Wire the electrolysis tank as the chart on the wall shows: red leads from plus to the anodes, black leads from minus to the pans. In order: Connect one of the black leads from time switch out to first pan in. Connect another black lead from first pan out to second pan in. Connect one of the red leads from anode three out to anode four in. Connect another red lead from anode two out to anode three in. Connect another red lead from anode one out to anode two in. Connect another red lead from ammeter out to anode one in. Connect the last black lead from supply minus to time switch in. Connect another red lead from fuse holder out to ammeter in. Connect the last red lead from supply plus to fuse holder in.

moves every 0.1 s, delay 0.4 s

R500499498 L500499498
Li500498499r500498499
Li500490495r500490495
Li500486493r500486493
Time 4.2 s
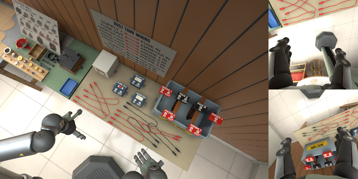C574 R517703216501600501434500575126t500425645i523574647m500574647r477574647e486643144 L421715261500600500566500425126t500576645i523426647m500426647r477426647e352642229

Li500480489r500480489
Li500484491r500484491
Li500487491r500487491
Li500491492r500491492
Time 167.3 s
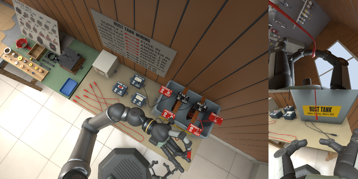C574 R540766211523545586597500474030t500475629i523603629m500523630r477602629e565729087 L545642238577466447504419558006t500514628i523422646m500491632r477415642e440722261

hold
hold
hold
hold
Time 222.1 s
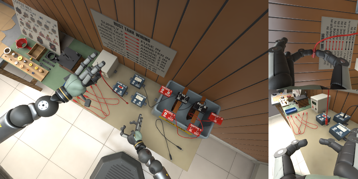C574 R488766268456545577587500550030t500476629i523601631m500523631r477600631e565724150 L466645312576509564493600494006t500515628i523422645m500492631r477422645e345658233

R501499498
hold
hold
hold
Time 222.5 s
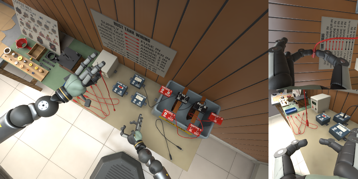C574 R489766268456545577587500550030t500476629i523601631m500523631r477600631e565724150 L466645312576509564493600494006t500515628i523422645m500492631r477422645e345658233

hold
hold
R500499499
hold
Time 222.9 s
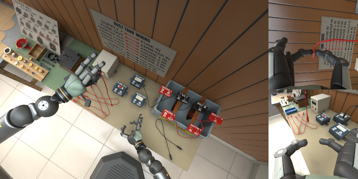C574 R489766268456545577587500550030t500476629i523601631m500523631r477600631e565724149 L466645312576509564493600494006t500515628i523422645m500492631r477422645e345658233

hold
hold
hold
hold
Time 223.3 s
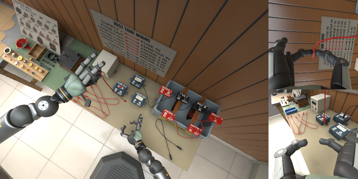C574 R489766268456545577587500550030t500476629i523601631m500523631r477600631e565724149 L466645312576509564493600494006t500515628i523422645m500492631r477422645e345658233

hold
hold
hold
hold
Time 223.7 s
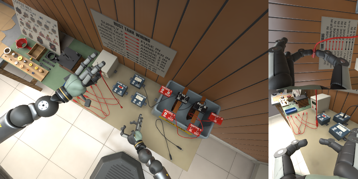C574 R489766268456545577587500550030t500476629i523601631m500523631r477600631e565724149 L466645312576509564493600494006t500515628i523422645m500492631r477422645e345658233

hold
hold
hold
Lt500494496m500508496
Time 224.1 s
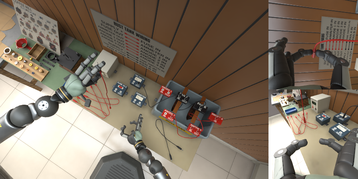C574 R489766268456545577587500550030t500476629i523601631m500523631r477600631e565724149 L466645312576509564493600494006t500515628i523422645m500492631r477422645e345658233

hold
hold
hold
hold
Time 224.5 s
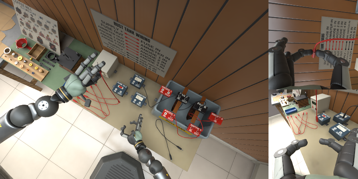C574 R489766268456545577587500550030t500476629i523601631m500523631r477600631e565724149 L466645312576509564493600494006t500515628i523422645m500492631r477422645e345658233

hold
hold
hold
hold
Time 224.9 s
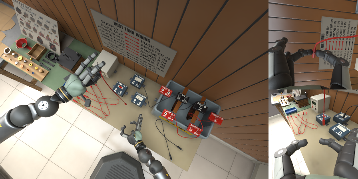C574 R489766268456545577587500550030t500476629i523601631m500523631r477600631e565724149 L466645312576509564493600494006t500515628i523422645m500491631r477422645e345658233

hold
hold
hold
hold
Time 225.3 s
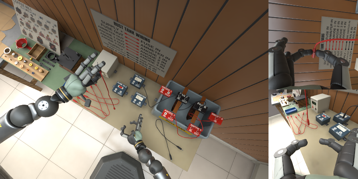C574 R489766268456545577587500550030t500476629i523601631m500523631r477600631e565724149 L466645312576509564493600494006t500515628i523422645m500491631r477422645e345658233

hold
hold
hold
hold
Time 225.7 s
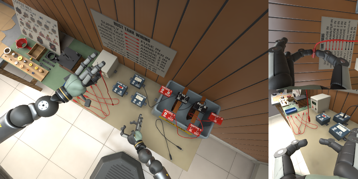C574 R489766268456545577587500550030t500476629i523601631m500523631r477600631e565724149 L466645312576509564493600494006t500515628i523422645m500491631r477422645e345658233

hold
hold
hold
hold
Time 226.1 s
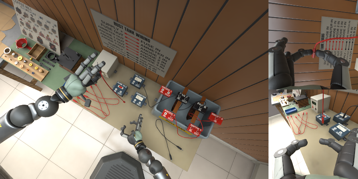C574 R489766268456545577587500550030t500476629i523601631m500523631r477600631e565724149 L466645312576509564493600494006t500515628i523422645m500491631r477422645e345658233

hold
hold
hold
hold
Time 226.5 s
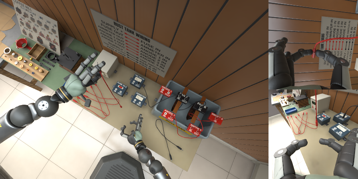C574 R489766268456545577587500550030t500476629i523601631m500523631r477600631e565724149 L466645312576509564493600494006t500515628i523422645m500491631r477422645e345658233

hold
hold
hold
hold
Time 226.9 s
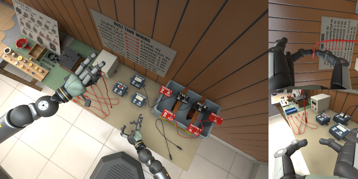C574 R489766268456545577587500550030t500476629i523601631m500523631r477600631e565724149 L466645312576509564493600494006t500515628i523422645m500491631r477422645e345658233

hold
hold
hold
hold
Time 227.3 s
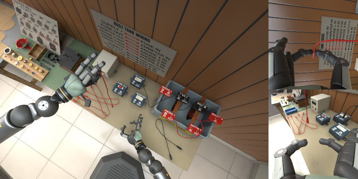C574 R489766268456545577587500550030t500476629i523601631m500523631r477600631e565724149 L466645312576509564493600494006t500515628i523422645m500491631r477422645e345658233

hold
hold
hold
hold
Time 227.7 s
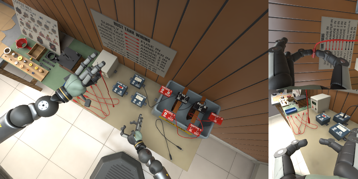C574 R489766268456545577587500550030t500476629i523601631m500523631r477600631e565724149 L466645312576509564493600494006t500515628i523422645m500491631r477422645e345658233

hold
hold
hold
hold
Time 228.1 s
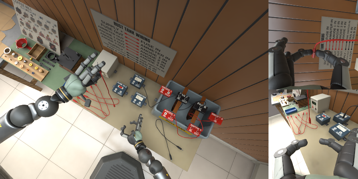C574 R489766268456545577587500550030t500476629i523601631m500523631r477600631e565724149 L466645312576509564493600494006t500515628i523422645m500491631r477422645e345658233

hold
hold
hold
hold
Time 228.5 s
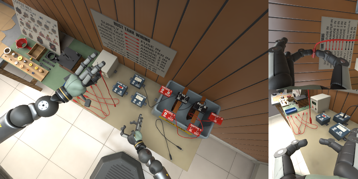C574 R489766268456545577587500550030t500476629i523601631m500523631r477600631e565724149 L466645312576509564493600494006t500515628i523422645m500491631r477422645e345658233

hold
hold
hold
hold
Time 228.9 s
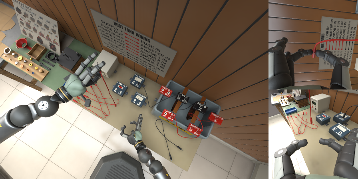C574 R489766268456545577587500550030t500476629i523601631m500523631r477600631e565724149 L466645312576509564493600494006t500515628i523422645m500491631r477422645e345658233

hold
hold
hold
L500513498
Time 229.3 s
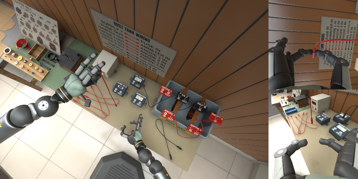C574 R489766268456545577587500550030t500476629i523601631m500523631r477600631e565724149 L466645312576509564493600494006t500515628i523422645m500491631r477422645e345658233

L500527498
L500534498
L500530498
L500518498
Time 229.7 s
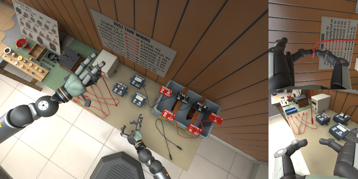C574 R489766268456545577587500550030t500476629i523601631m500523631r477600631e565724149 L466648312576509564493600494006t500515628i523422645m500491631r477422645e345658233

L500506498
hold
hold
L501497498
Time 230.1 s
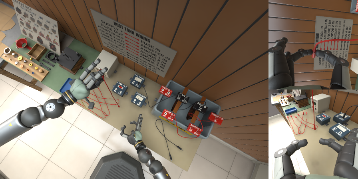C574 R489766268456545577587500550030t500476629i523601631m500523631r477600631e565724149 L466660312577509564493600494006t500515628i523422645m500491631r477422645e343657230

L501496499
L500495499
L500495498
L500495498
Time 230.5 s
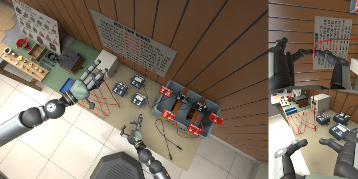C574 R489766268456545577587500550030t500476629i523601631m500523631r477600631e565724149 L466660312577509564493600494006t500515628i523422645m500491631r477422645e343657230

L501495498
L501495498
L500495498
L500493498
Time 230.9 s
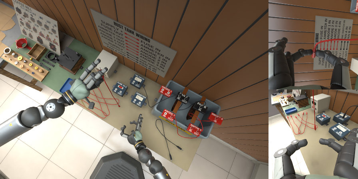C574 R489766268456545577587500550030t500476629i523601631m500523631r477600631e565724149 L466659312576509564493600494006t500515628i523422645m500491631r477422645e343657231

L500491498
L500485498
L501479498
L501476498
